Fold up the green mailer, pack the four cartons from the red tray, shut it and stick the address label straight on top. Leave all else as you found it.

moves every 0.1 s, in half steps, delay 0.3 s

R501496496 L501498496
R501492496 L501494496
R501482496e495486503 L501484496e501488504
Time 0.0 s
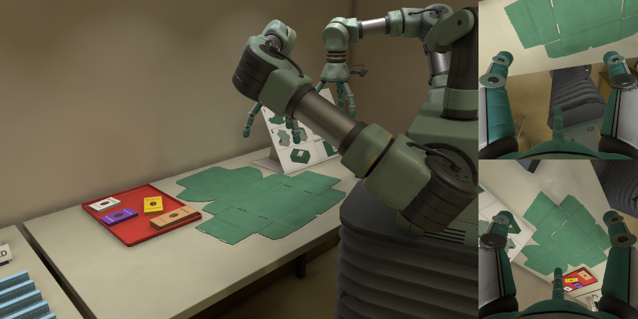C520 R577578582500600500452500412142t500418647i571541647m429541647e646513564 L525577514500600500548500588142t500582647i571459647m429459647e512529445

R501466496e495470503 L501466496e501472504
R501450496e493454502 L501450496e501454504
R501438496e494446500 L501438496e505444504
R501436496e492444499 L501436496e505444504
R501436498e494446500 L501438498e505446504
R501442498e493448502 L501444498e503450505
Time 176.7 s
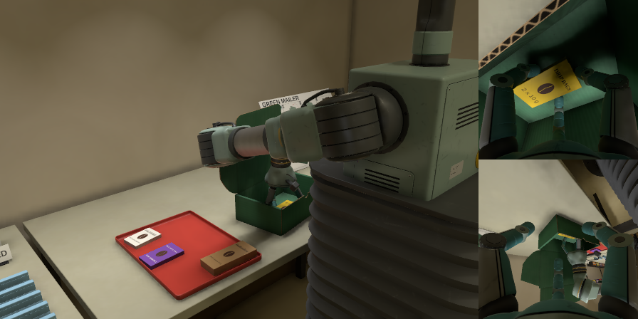C520 R594607549452588497449469420084t500450647i543525646m457525647e692548544 L529645533500600500436500423063t500538646i536481646m466482647e488575476

Li510493500m489492500
Li508494500m491494499
hold
Lm500500499
Lm504502500
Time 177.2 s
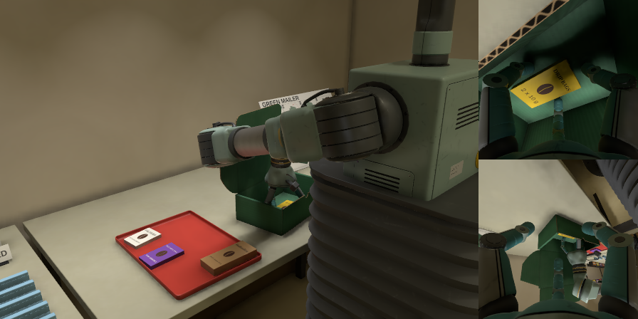C520 R594607549452588497449469420084t500450647i543525646m457525647e692548544 L529645532500600500436500423086t500550646i545474646m456475647e488575476

Li501499500m504503501
Li499500500m503502501
L500472497i499501500
L500432497i498501500
L497398495i496503500
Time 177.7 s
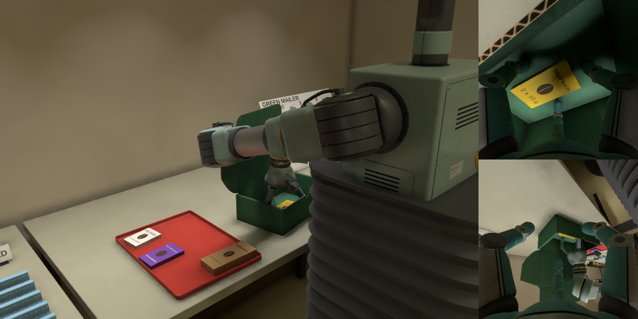C520 R594607549452588497449469420084t500450647i543525646m457525647e692548544 L529645532500600500436500423091t500551646i549471646m454473646e488575476

L495384490
L481400473
L462424449498504499500
L438454421498508499500
L422476400498510499500e419492410
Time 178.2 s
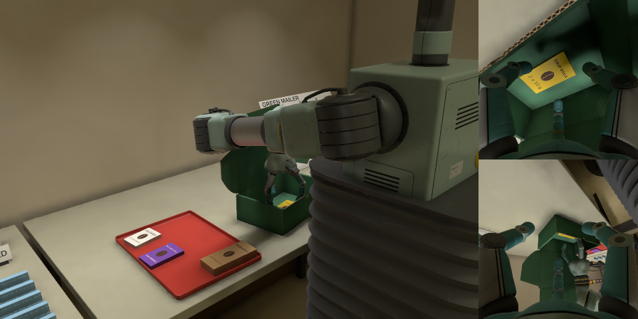C520 R594607549452588497449469420084t500450647i543525646m457525647e692548544 L529632532500600500436500423087t500551646i546473646m456474647e485565477

L414490388500510500500
L413496384500510500500
L413502384500510500500
L415508383498510499500
L421518383497510500500
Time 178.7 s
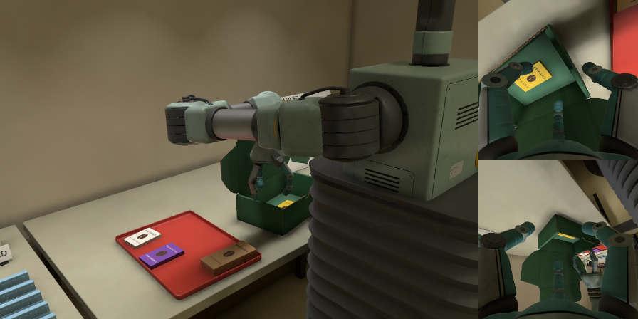C520 R594607549452588497449469420084t500450647i543525646m457525647e692547544 L518622519500600500433500426086t500551646i545474646m456474647e471558463

L424530383499510502500e458528364
L428540381499510502500e469536361
L428546381500510500500
L431546381500512500500
L431546381500512500500
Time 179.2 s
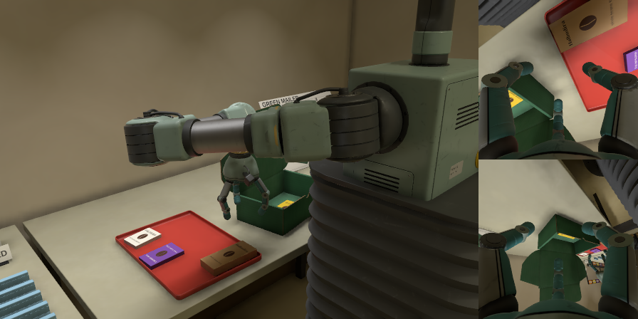C520 R594607549452588497449469420084t500450647i543525646m457525647e692547544 L500624494500600500427500431086t500551646i545474646m456474647e457560435

L445536404
L467520443
L488506480500502500500
hold
hold
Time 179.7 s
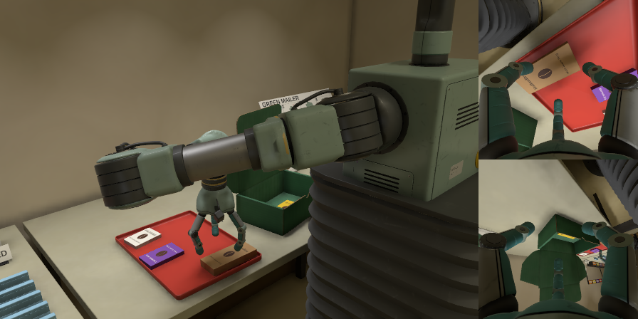C520 R594607549452588497449470420084t500450647i543525646m457525647e692547544 L484635467500600500422500438086t500551646i545474646m456474647e455566403

L503498500
L506508500
L510520501500498500500
L512530502500496500500
L513532503
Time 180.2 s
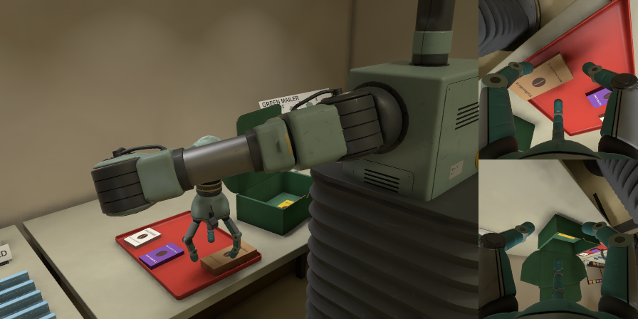C520 R594608549452588497449469420084t500450647i543525646m457525647e692547544 L482636465500600500421500439086t500551646i545474646m456474647e455566400

L505524510500496500500
L497514513
L487504518
L483500520
L481498523
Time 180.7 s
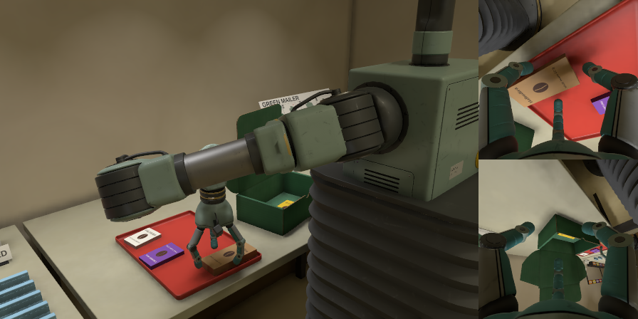C520 R594607549452588497449470420084t500450647i543525646m457525647e692547544 L484641466501600500422500437086t500551646i545474646m456474647e456569402

L482498521i499500500
L487496515
L495492506
L500472497
L504452493
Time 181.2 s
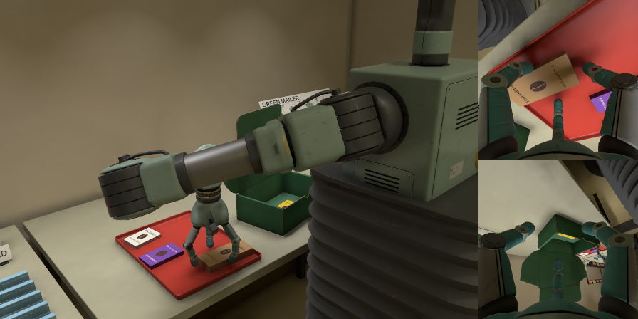C520 R594607549452588497449470420084t500450647i543525646m457525647e692547544 L481642470501600500423500437086t500551646i545475646m456474647e456570406

L504456493
L504474495
hold
hold
hold
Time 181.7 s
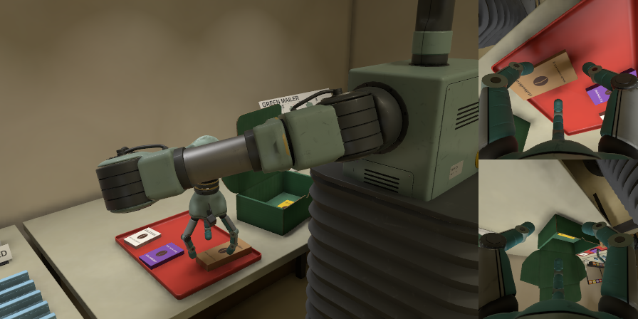C520 R594607549452588497449470420084t500450647i543525646m457525647e692547544 L480636471500600500423500437086t500551646i544474646m456474647e455567406

hold
hold
L500500500
hold
hold
L498498499
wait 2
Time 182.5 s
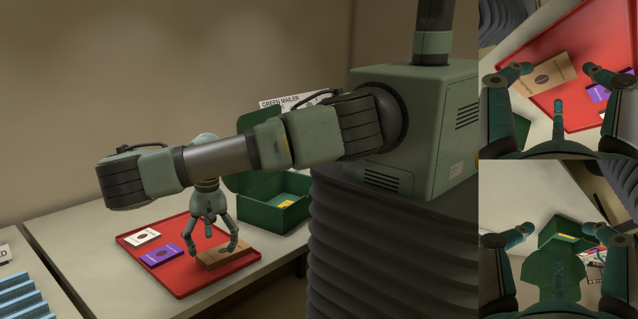C520 R594607549452588497449470420084t500450647i543525646m457525647e692547544 L480636471500600500423500437086t500551646i544474646m456474647e455566406

L501514496500502500500
L501530493500504500500
L502542491500506500500
L502540491502506501500
L502534494
L501528496
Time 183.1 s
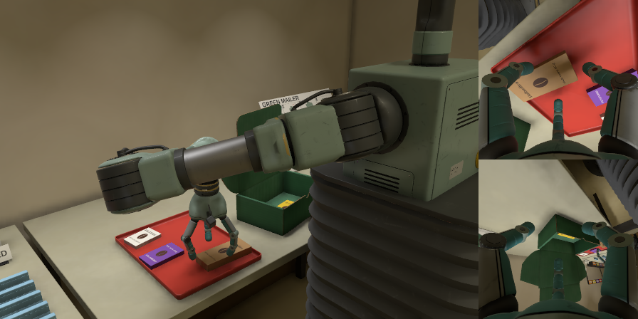C520 R594607549452588497449470420084t500450647i543525646m457525647e692547544 L480639470501600500422500438086t500551646i544474646m456474647e455567406

L501516498500500500500
hold
hold
hold
Lt500492500i492504500m508504500
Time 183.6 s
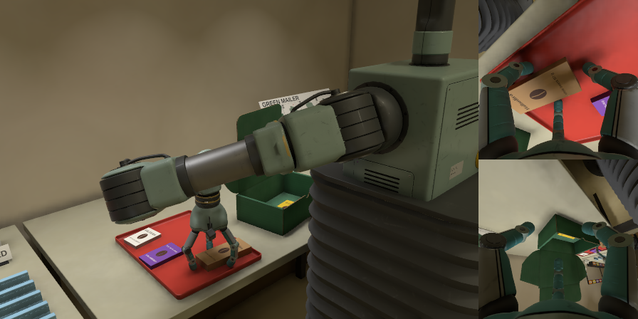C520 R594607549452588497449470420084t500450647i543525646m457525647e692547544 L480645470500600500420500439086t500551646i544475646m456475646e456572405

Lt500488500i489506500m511506500
Lt500488500i489506500
Lt500488500i489506500m511506500
Lt500495500i490506500m510506500
Lt500499500i499500500m502501500
Lt500496499i494503499m506503499
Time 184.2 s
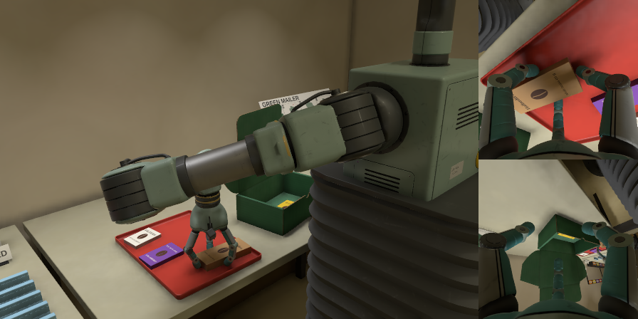C520 R594607549452588497449469420084t500450647i543525646m457525647e692547544 L480645470500600500420501439066t500539646i536479646m464479646e456572405

Lt500492497i490505497m510505497
Lt500491497i488506497m512506497
Lt500492498
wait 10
L500476497
L501448498
L512422513500498500500
L527414530500496500500
L550424558500494500500
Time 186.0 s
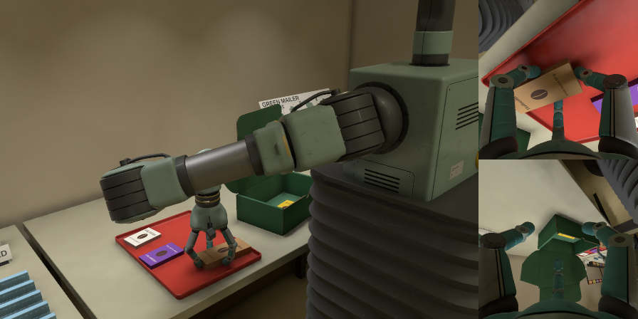C520 R594607549452588497449469420084t500450647i543525646m457525647e692547544 L480644470500600500420500439061t500536646i534480646m465480646e456571405

L568438581500492500500
L580452597500490500500
L583458603500488500500
L585462604500486500500
L585468604500486500500e542482638
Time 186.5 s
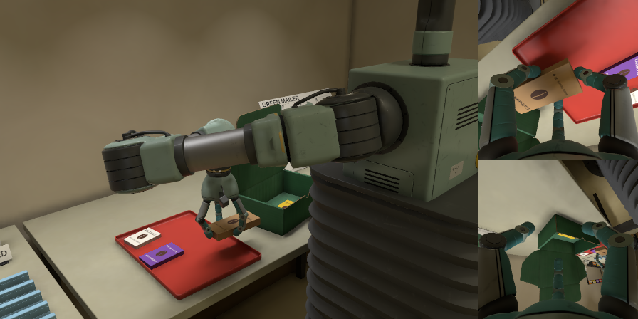C520 R594607549452588497449470420084t500450647i543525646m457525647e692547544 L489629480500600500423500436061t500536646i534480646m465480646e454563416

L586478605500488500500e553490635
L587486608501488498500e563494630
L585492609503488500500e572498625
L585496609501488498500e579500617
L587498608501488498500e585506609
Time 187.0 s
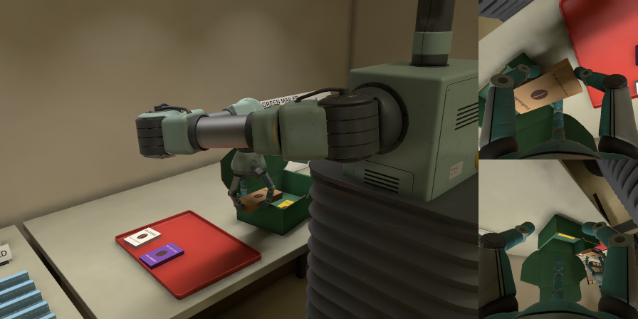C520 R594608549452588497449469420084t500450647i543525646m457525647e692548544 L507622504500600499429499429061t500536646i534480646m465480646e461558447

L582496601503488500500
L558496571
hold
hold
hold
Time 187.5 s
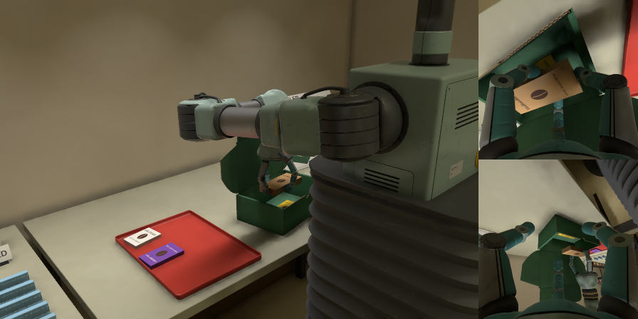C520 R594607549452588497449469420084t500450647i543525646m457525647e692547544 L525622527500600499436500423061t500536646i534480646m465480646e478557472

hold
hold
L501498498
L501508498
L498526496
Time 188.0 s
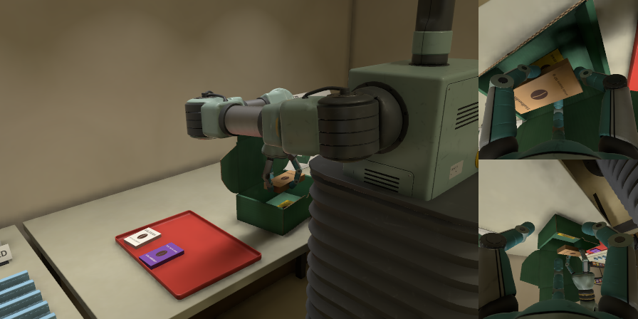C520 R594607549452588497449470420084t500450647i543525646m457525647e692548544 L527622530500600500437500422061t500536646i534480646m465480646e482557476

L497546495
L497560495
L498568496
L500572497
L501566496
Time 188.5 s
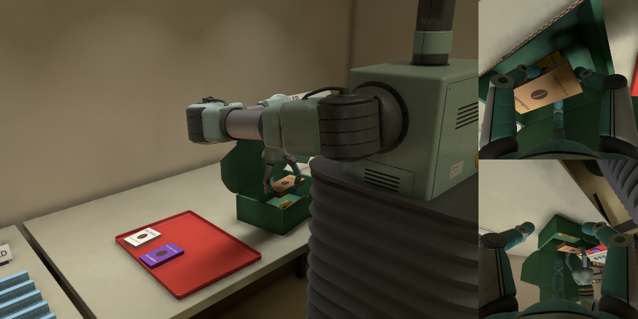C520 R594607549452588497449469420084t500450647i543525646m457525647e692547544 L527627530500600500437500423061t500536646i534480646m465480646e482560475

L500552497
L500532497
L500514497
L500502497500500500500
hold
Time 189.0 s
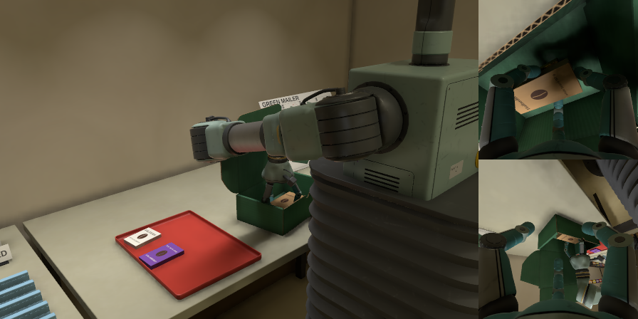C520 R594607549452588497449469420084t500450647i543525646m457525647e692547544 L527641530500600500437500423061t500536646i534480646m465480646e484571474

hold
L500500497t500495499i491504498m509504498
Lt500498500i497501500m503501500
Lt500501500i501500500m499500500
Lt500502500i502499500m498499500
Lt500503500i503498500m497498500
Lt500504500i503498500m497498500
Lt500513500i509494500m490494500
Lt500519500i514491500m486492500
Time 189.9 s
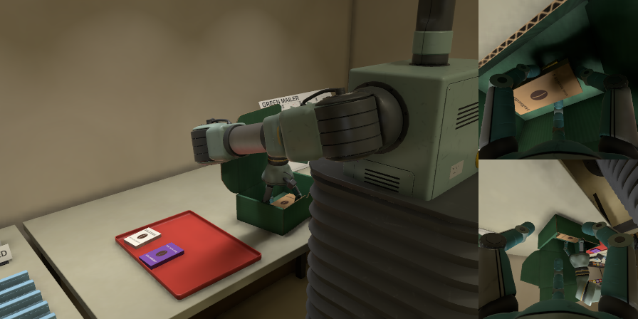C520 R594607549452588497449469420084t500450647i543525646m457525647e692547544 L527643530500600500437500423065t500538646i536480646m464480646e485573474

Li511493500m489493500
hold
Lt500503500
hold
hold
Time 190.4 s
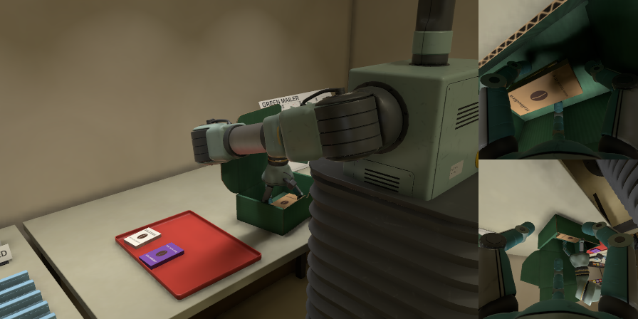C520 R594607549452588497449469420084t500450647i543525646m457525647e692547544 L527643530500600500437500423097t500556647i549472647m451472647e485573474

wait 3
L500490497
L500454497
L498414496
L494392492500496500500e480426504
L488398480500486500500e475428495
L473428461500462500500
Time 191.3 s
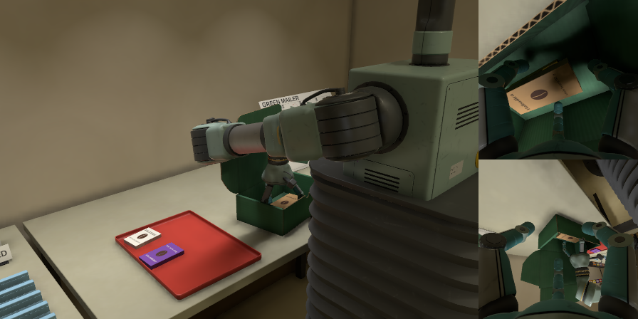C520 R594607549452588497449469420084t500450647i543525646m457525647e692547544 L527642530500600500437500423102t500559647i551471646m449471647e485571474

L459456444500436500500
L447480429500418500500
L444490424498412499500
L441496421498412499500
L441496421498410499500
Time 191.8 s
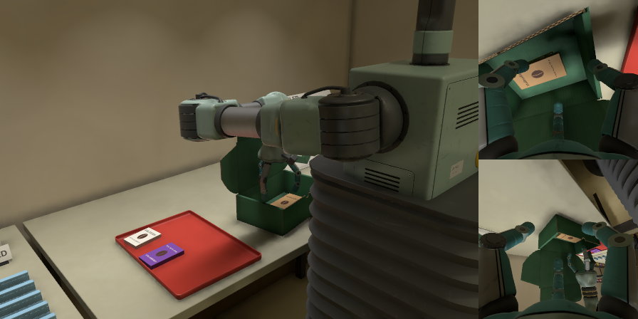C520 R594607549452588497449469420084t500450647i543525646m457525647e692547544 L523623525500600500452500412102t500559647i551471646m449471647e477557471

L441498421500410500500e451478424
L440498423500410500500e455482423
L435502429500412500500e460488421
L427504438500412500500e464490422
L421512448500410500500e470494424
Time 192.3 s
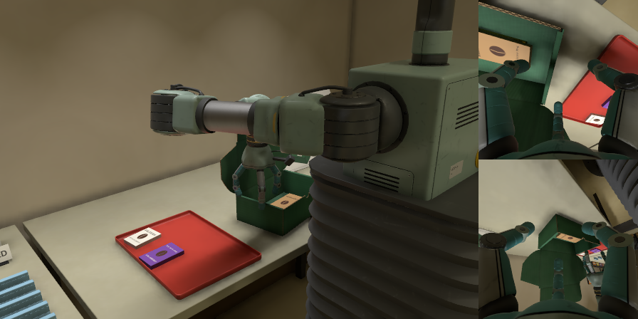C520 R594607549452588497449469420084t500450647i543525646m457525647e692547544 L512622510500600500509500400102t500559647i551471646m449471647e466549456

L416518457500410500500e475500431
L410522463500410500500e479504435
L408522466500412500500e482508438
L408522466500412500500
L409522465500412500500
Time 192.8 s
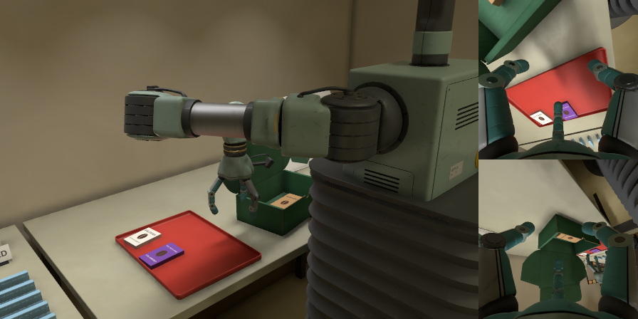C520 R594607549452588497449469420084t500450647i543525646m457525647e692547544 L495624496500600500574500433102t500559647i551471646m449471647e458547439

L409524465500412500500
L409524465500412500500
L409522468500412500500
L409522468500412500500
L408522466499410502500
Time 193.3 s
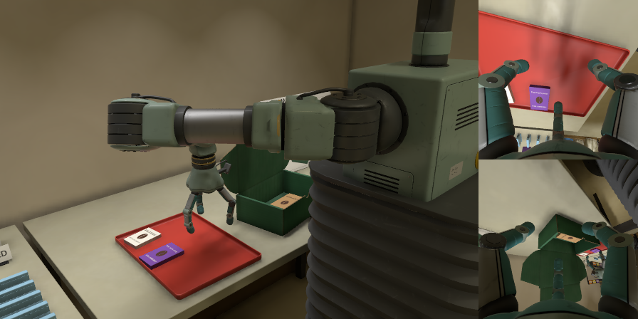C520 R594607549452588497449469420084t500450647i543525646m457525647e692548544 L475629489500600500600500493102t500559647i551471646m449470647e454548425

L415522467499416502500
L440514475500440500500
L469506487502470501500
L491500495
hold
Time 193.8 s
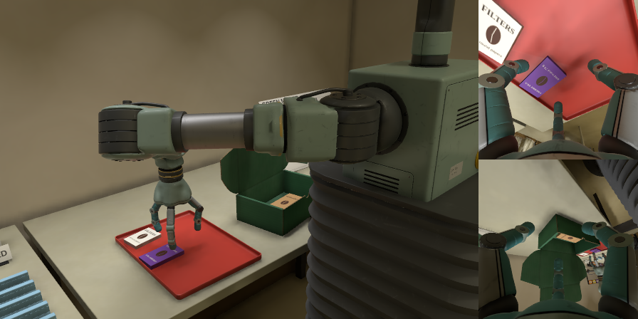C520 R594607549452588497449470420084t500450647i543525646m457525647e692548544 L457634483500600500586500550102t500559647i551471646m449470647e453550417

hold
hold
hold
L501514496500498500500t500490500i492504500m507504500
L500530494t500486500i489506500m511506500
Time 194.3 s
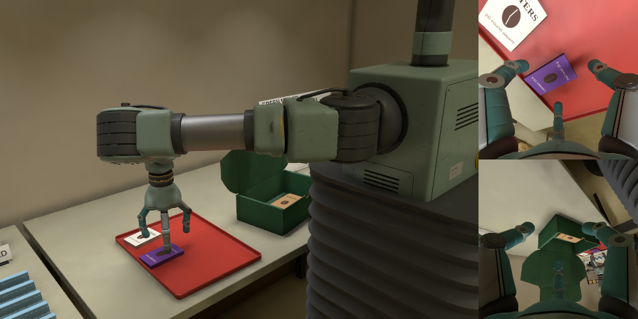C520 R594607549452588497449470420084t500450647i543525646m457525647e692548544 L452636481500600500575500566102t500559647i551471646m449470647e453550415

L500540494500496500500i489506500m511506500
L500538494500496500500i490506500m510506500
L500534494t500492500i490506500m510506500
L500528497t500489500i490506500m510506500
L500518497t500488500i491505500m506504500
Lt500500499i497501499m503501499
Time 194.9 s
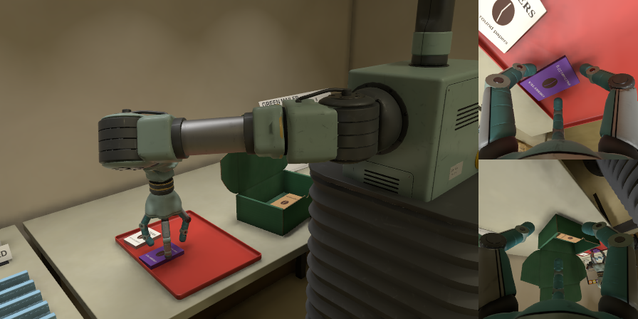C520 R594607549452588497449470420084t500450647i543525646m457525647e692548544 L451642480500600500574500568075t500546647i539477646m461477647e453553416

Lt500499499i493503498m509503498
Lt500495498i489506497m513506497
Li488506497
hold
hold
